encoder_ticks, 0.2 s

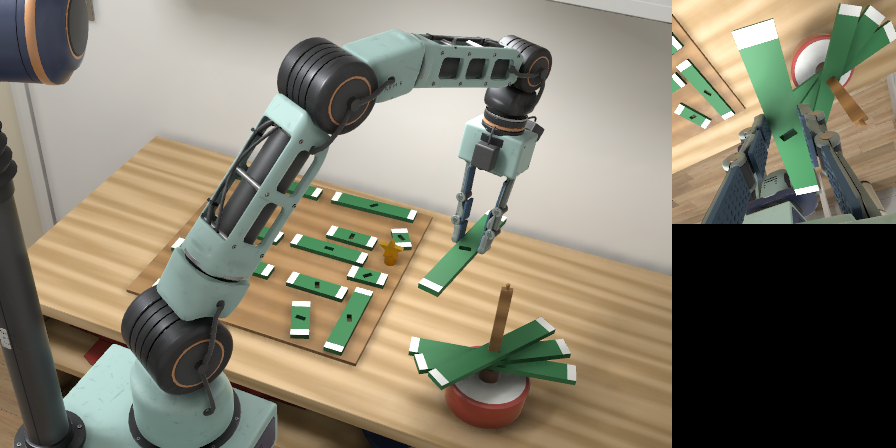R joints 29 33 0 74 -3 85 -17, 468 -265 289, -20 5 -98, -21 -98 0, 33. Torso joints 410. Base. Camera -583 -447 1105, 73 29 -61, 39 -92 4
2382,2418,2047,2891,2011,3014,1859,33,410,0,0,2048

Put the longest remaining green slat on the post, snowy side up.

2410,2422,2038,2870,2002,3028,1815,23,410,0,0,2048
